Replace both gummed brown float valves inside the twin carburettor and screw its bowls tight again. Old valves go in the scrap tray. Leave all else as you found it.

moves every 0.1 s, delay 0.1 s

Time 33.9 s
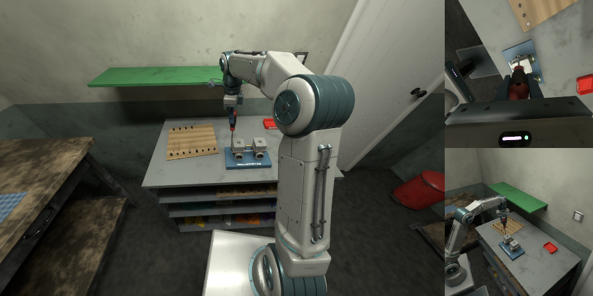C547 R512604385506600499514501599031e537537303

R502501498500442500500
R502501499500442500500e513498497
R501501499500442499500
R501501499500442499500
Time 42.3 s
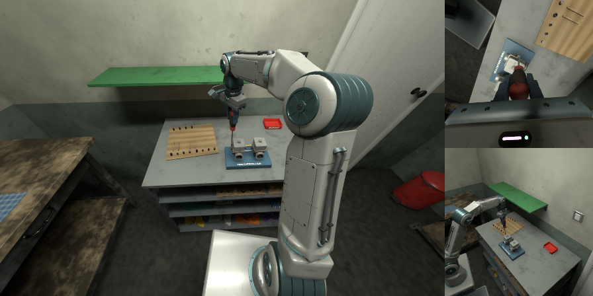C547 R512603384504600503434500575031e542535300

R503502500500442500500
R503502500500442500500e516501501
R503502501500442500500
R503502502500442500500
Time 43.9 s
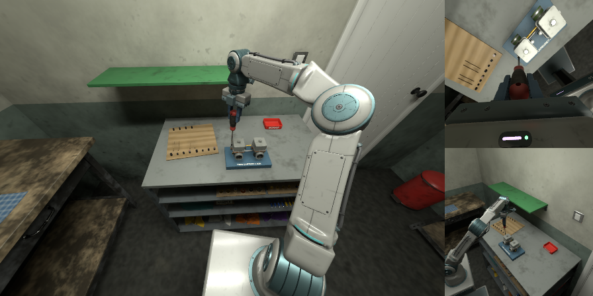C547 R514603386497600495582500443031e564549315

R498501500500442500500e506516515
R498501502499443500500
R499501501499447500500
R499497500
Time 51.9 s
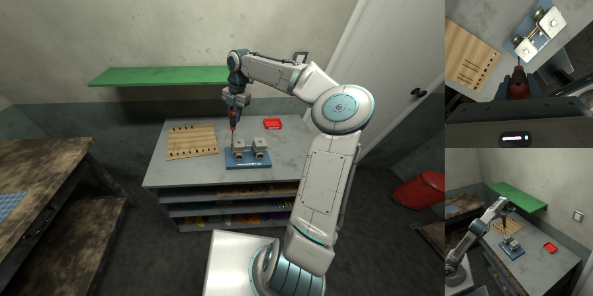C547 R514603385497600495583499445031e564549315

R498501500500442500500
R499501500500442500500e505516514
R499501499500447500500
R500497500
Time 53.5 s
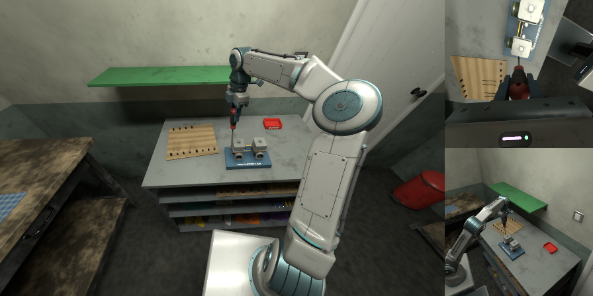C547 R514601384494600499516500401031e560541307

R499500498500557500500
R499500499499557500500
R499499498500557500500
R499499498500556500500
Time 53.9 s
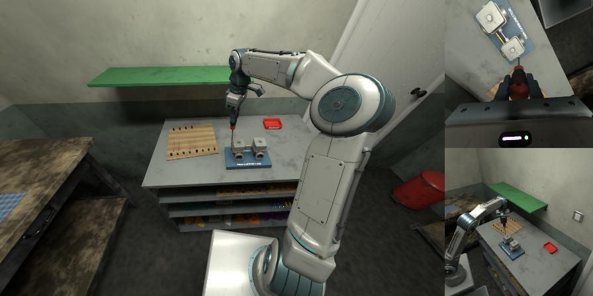C547 R514601384496600503437500423031e553537301

R498499499500556500500e488495494
R498500500500557500500
R499500500500557500500
R498499499500557500500
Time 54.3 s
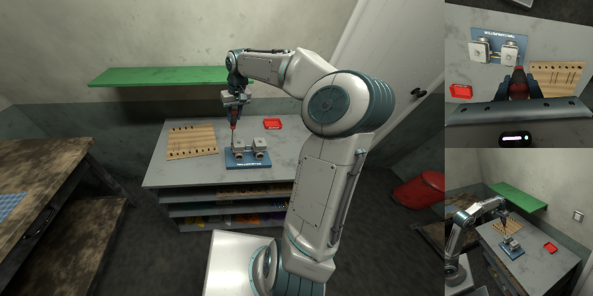C547 R513601383499600505401500485031e549535299

R497499500500557500500
R498500502500557500500
R499500502500556500500
R499500502500556500500e493503505
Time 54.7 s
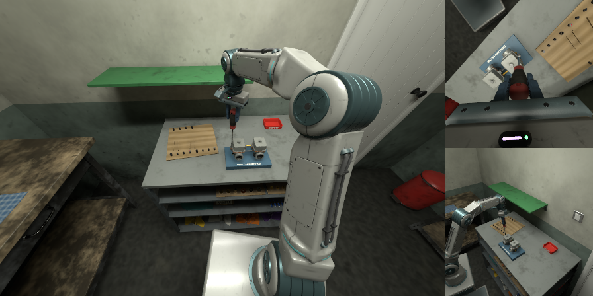C547 R513601384504600503430501571031e542535300

R500500502500557500500
R500500502500557500500
R500500501500557500500
R501499502500557500500
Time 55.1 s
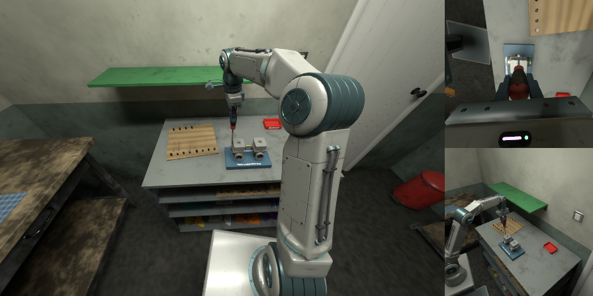C547 R512601384506600499495501600031e539536302

R502499502500557500500
R502500502500557500500
R502500501500553500500
R501501500500533500500
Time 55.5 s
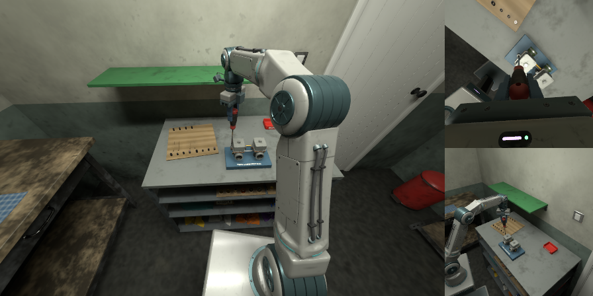C547 R513601385504600495571501570031e536537303

R499503500500512499500
R499504500
R500504500500500500500
R501502501
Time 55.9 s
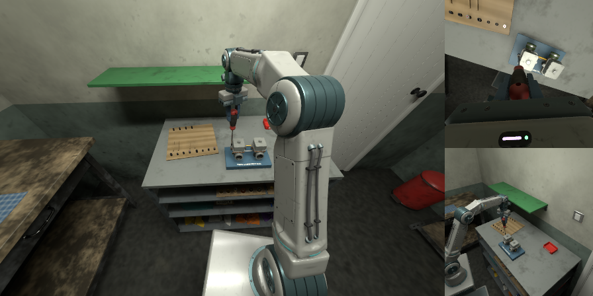C547 R513602385503600494589500546031e535538304

R500501502
R498501503
R498501504
R498501504
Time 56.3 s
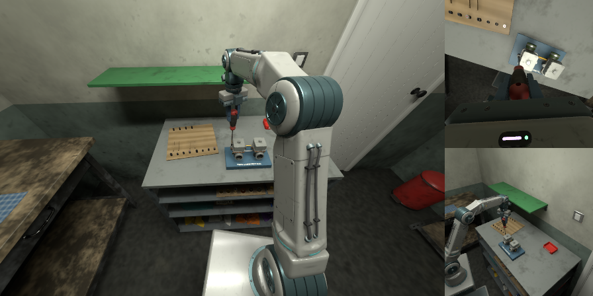C547 R513603386503600493589500546031e534539305

R498501504
R498501504
R498501504
R500502500
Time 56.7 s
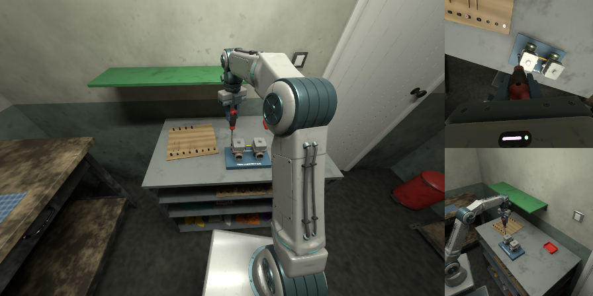C547 R512603387504600492589500546031e533540307

R502503497
R502502496
hold
hold
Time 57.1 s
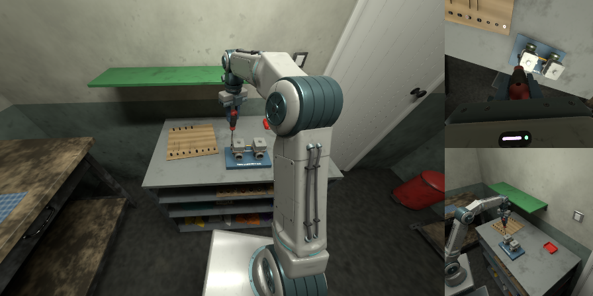C547 R513603386502600495589500546031e534538304

hold
R500501500500476500500e506501501
R499501499500452500500
R499501499500443500500
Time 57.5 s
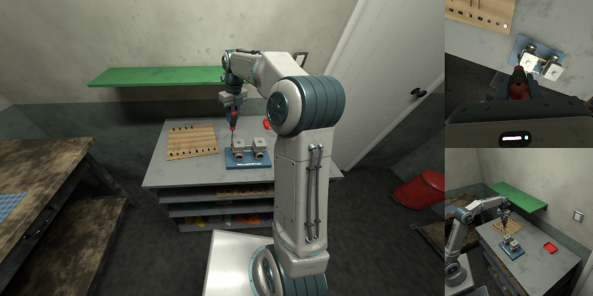C547 R513603386503600495582500557031e535538304

R499501499500442500500
R499501498500441500500
R500501498500441500500
R500501498500441500500
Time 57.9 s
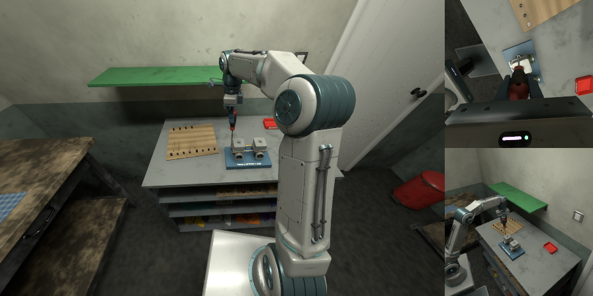C547 R512603385506600499512501599031e538537303

R501501498500441500500e514497496
R502501499500442500500
R502501499500442500500
R503502500500442500500
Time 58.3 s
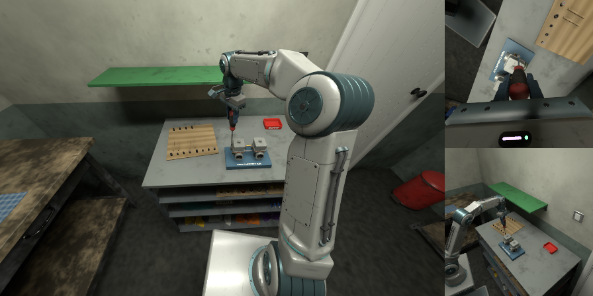C547 R512603384504600504425500566031e544535300

R503502500500442500500
R503502501500442500500
R503502500501441500500e516503503
R503502500501441500500
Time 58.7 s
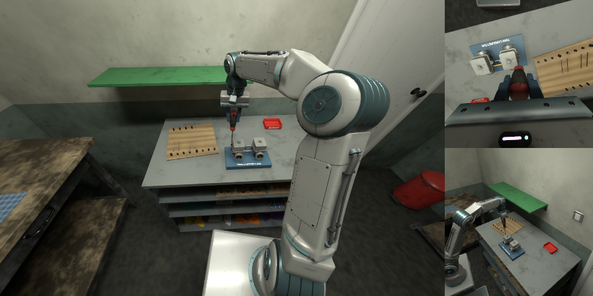C547 R513603384500600505400500497031e548535300

R503502502500442500500
R501502502500442499500
R500502503500446499500
R501502502500466500500
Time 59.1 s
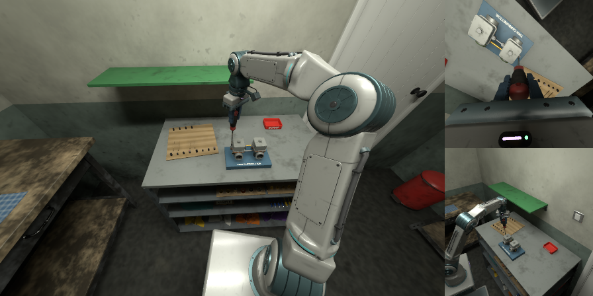C547 R514603384496600503437500422031e554538302

R502502501500487501500
hold
hold
R499497500500505499500
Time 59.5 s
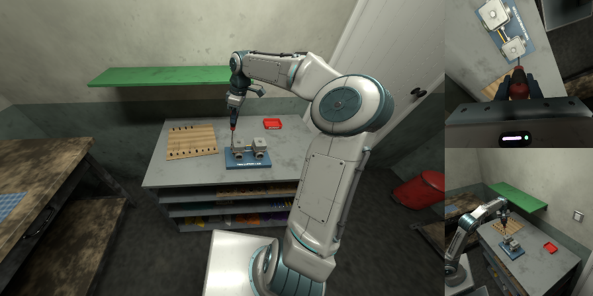C547 R514603384494600502464500407031e557539304

R500493500500509500500
R500492500500507500500
R501492500500503500500
R501485500e501500500
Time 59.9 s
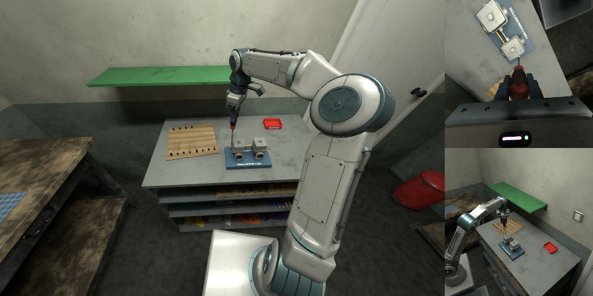C547 R514601384495600502456500410031e556538303

R504477500500504500500
R513479500500521500500
R520486500500539500500
R526494501500549500500
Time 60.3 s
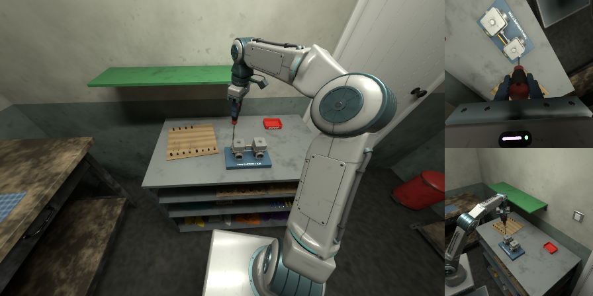C547 R517593384495600503445500417031e555537302

R529499501500552500500
R527507501500549500500
R523515500500541500500
R514522501500524500500
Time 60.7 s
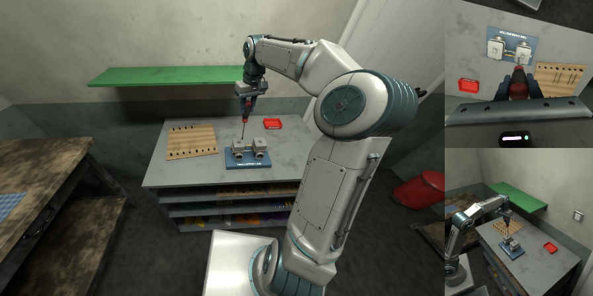C547 R528593384499600505403500475031e553534296

R506525501
R501517500
R501506499500500500500
hold
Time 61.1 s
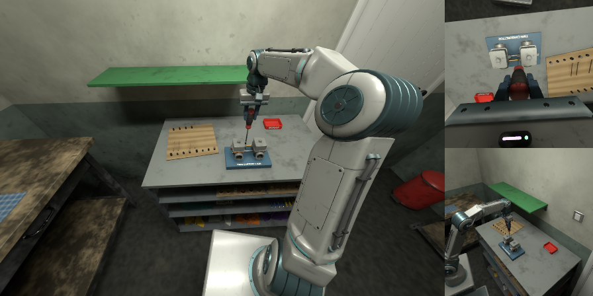C547 R532602384500600505400500496031e554534296

R500500500
hold
hold
R500501500
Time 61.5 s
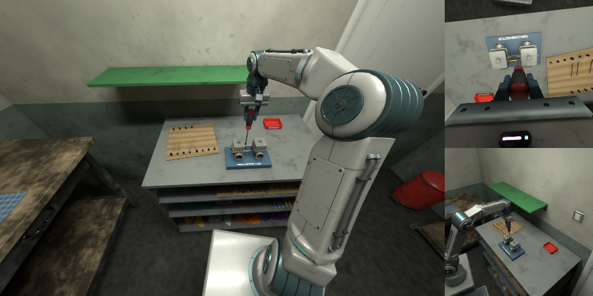C547 R532602384500600505400500496031e554534296

R500503500e504502503
R500504500e504502503
R500503500e501501502
R500502499e499499500
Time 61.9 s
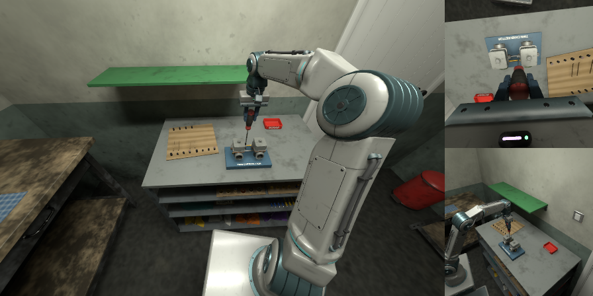C547 R532603385500600505400500496031e555535297

R500502497
R500502496
R500502496
R500502496
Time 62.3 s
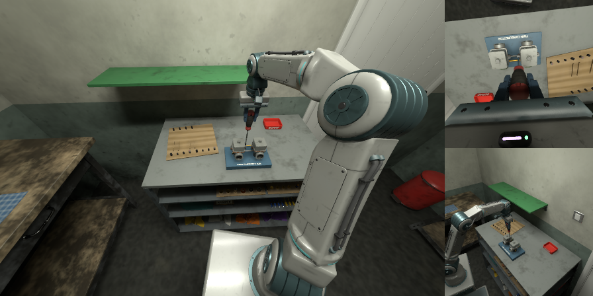C547 R532603384500600507400500496031e554534295

R500502495
R500502495
R500502496
R500502500
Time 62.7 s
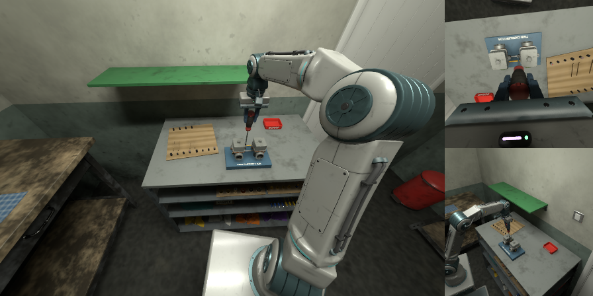C547 R532603383500600508400500496031e554533294

R500503504
R500504505
hold
hold
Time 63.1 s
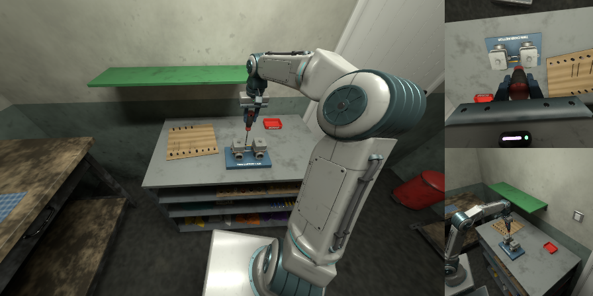C547 R532604384500600505400500496031e554534296

hold
R501502501500476500500
R502502501500451500500
R502502501500441500500
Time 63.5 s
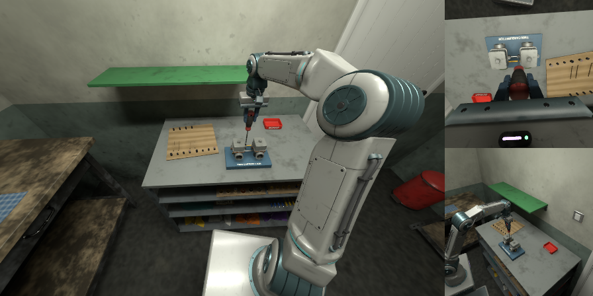C547 R532604384499600505401500483031e555535297

R502502502500440500500e520508509
R502502502500439500500
R503502502500439501500
R500502502500439500500
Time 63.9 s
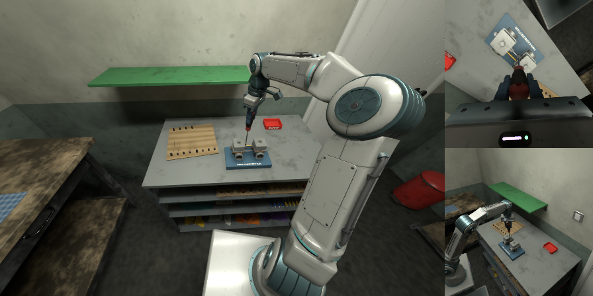C547 R533604385495600502459499409031e564539301

R500502503500439500500
R500502503500439500500e517518518
R500502502500440501500
R500502502500440501500
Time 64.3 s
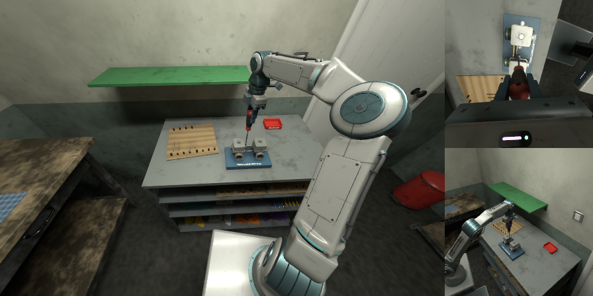C547 R533604386495600497535499406031e569544306

R498502502500439500500
R497502503499439500500
R497502502499439500500e510518515
R498502500500439501500
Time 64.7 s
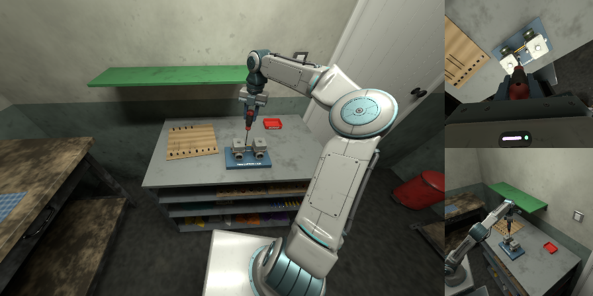C547 R532604387499600494594499467031e573550312

R498501499500444501500
R499497499
R500493499500498500500
R501493500500527500500
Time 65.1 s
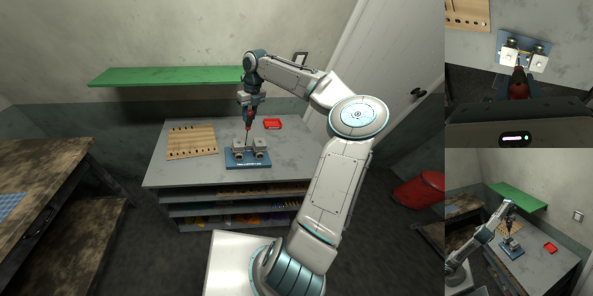C547 R531603387502600494593500536031e576554315

R502497501500546500500
R502500501500555500500e495489490
R503499498501556500500
R502499498501557499500
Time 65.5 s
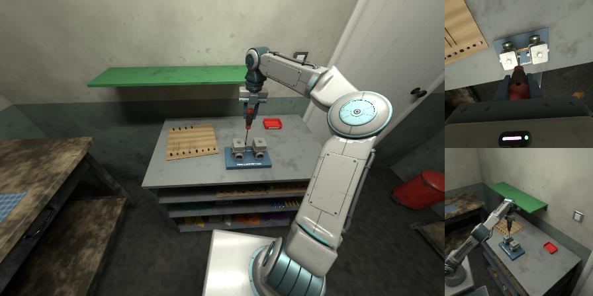C547 R532602387499600493598500481031e574551313

R501499499500557499500
R501500498500556500500e492487487
R502500498500556500500
R502499497500557500500
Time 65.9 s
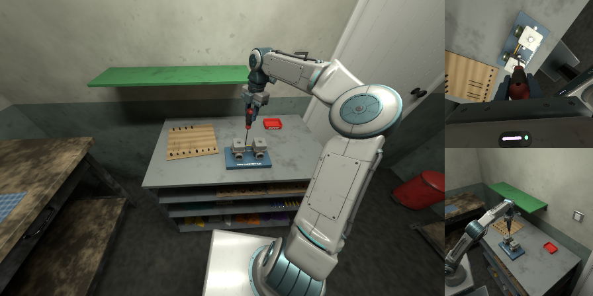C547 R532602386496600497552499414031e570545307

R500499498500557500500
R500500498500557500500
R500500498500557500500
R499499497500557500500
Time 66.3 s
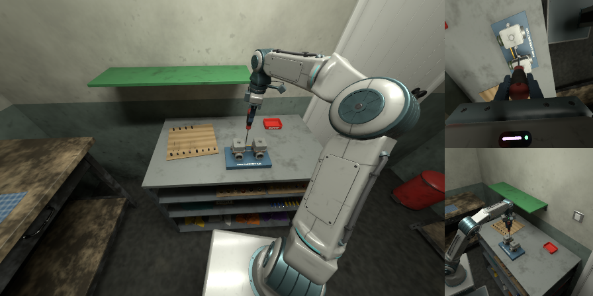C547 R533602385495600501470499404031e564539301

R496499498500556499500e485492491
R496499499500556499500e487494494
R498500499500557500500e486495495
R498499500500557500500
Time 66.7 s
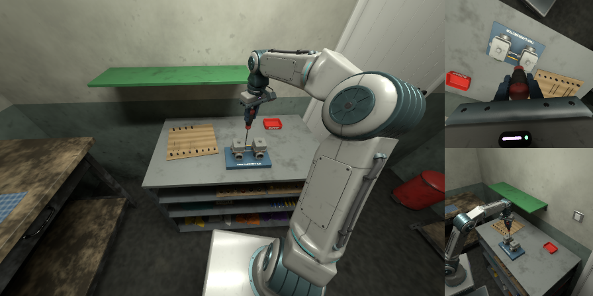C547 R532602384499600505405500468031e556535297

R498499501500557500500
R497500500501557500500
R498500500501557500500
R498499501500556500500
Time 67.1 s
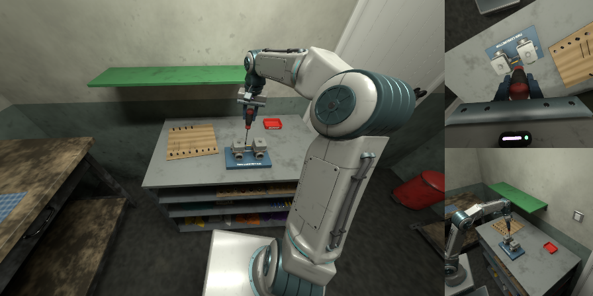C547 R531602384503600505408501540031e551534296

R498500503500556500500
R499500503500557500500
R500499503500557500500e495504507
R500500503500557500500
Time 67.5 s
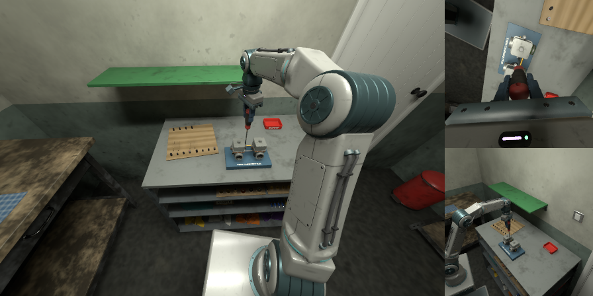C547 R530602386506600501478501597031e546535300

R501500503500557500500
R501499501501557500500
R501499501501557500500
R502500502500557500500
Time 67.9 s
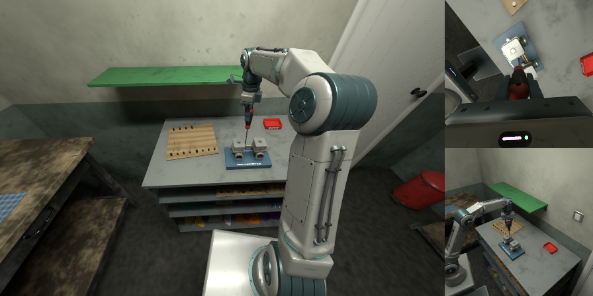C547 R530602386505600497549500587031e544536302

R502501503499553500500
R502502501500533500500
R501502500500512500500
R501503500
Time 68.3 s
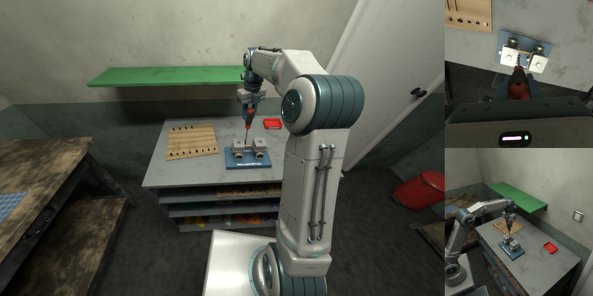C547 R531602387502600494594500534031e541537303

R500504500500500500500
R501502498
R501501496
R501501496
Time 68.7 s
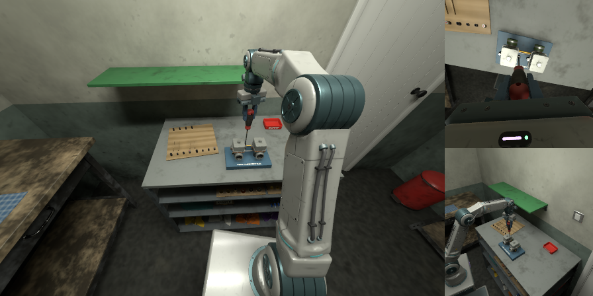C547 R531603387502600495594500533031e541537303

R501501497
R502499497
R502499496
R502499496
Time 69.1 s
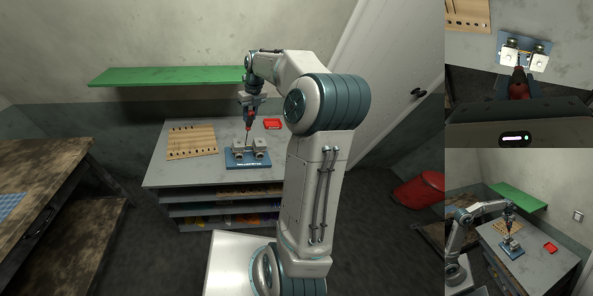C547 R532604386501600496594501533031e542536301

R501499496
R500500500
R499501504
R499501504
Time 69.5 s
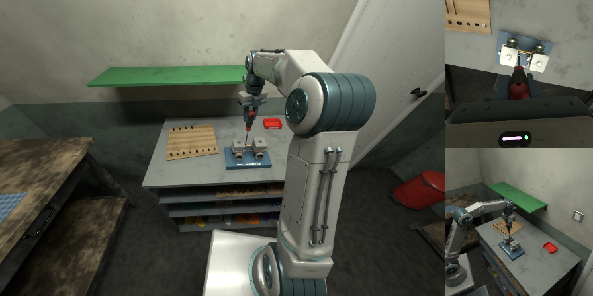C547 R532604386501600496594500534031e541536302

hold
R500501500
hold
R500501500500496500500
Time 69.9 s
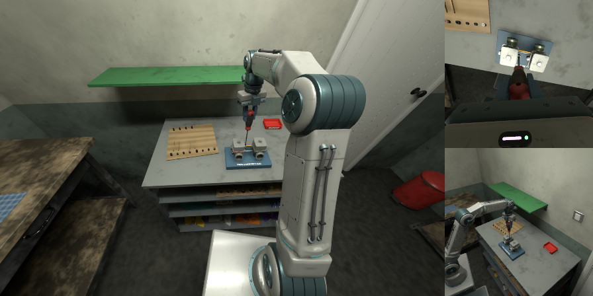C547 R531604387502600494594500533031e541537303

R499501500500477500500e505500499
R498501499500456500500
R498501499500444500500
R498501498500442500500
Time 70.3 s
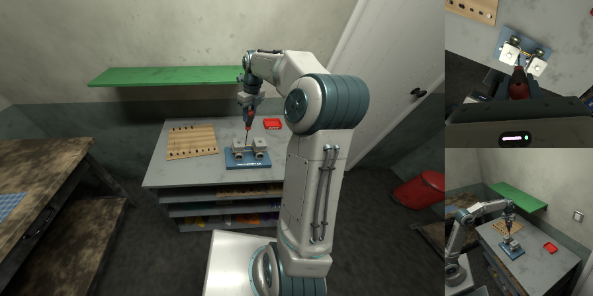C547 R531604386504600495579500562031e542537303

R499501498500442500500
R501501498500443501500
R502501498500443501500e512497493
R500501498500442500500
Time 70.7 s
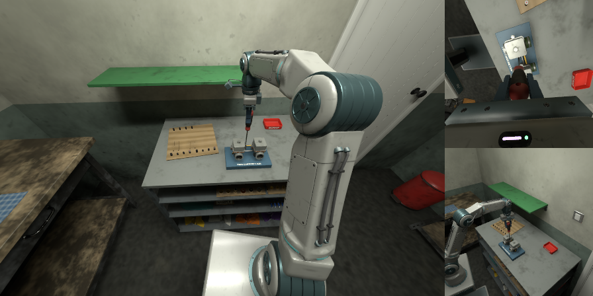C547 R531604385506600500495501600031e546535300

R501501498500442500500
R501501498500443500500
R502501498500443500500
R502501499500442500500e514500498
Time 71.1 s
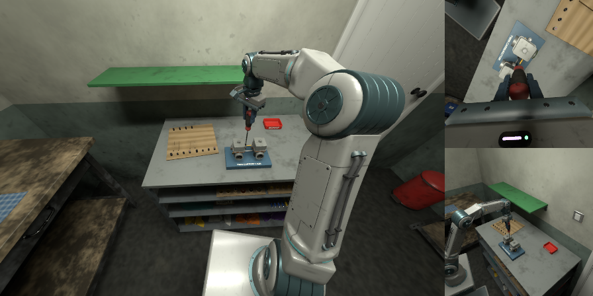C547 R531604384504600504429500570031e549534297

R502501501499442500500
R502502501499442500500
R502502500500443500500
R502502501500443500500
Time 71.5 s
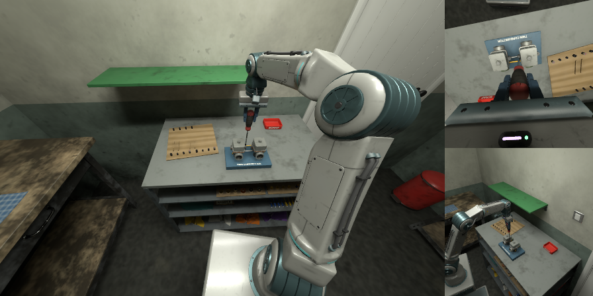C547 R532604384500600505400500492031e555535297

R502502501500442500500e518507507
R501502501500442500500
R503502501500443501500
R502502503499443501500
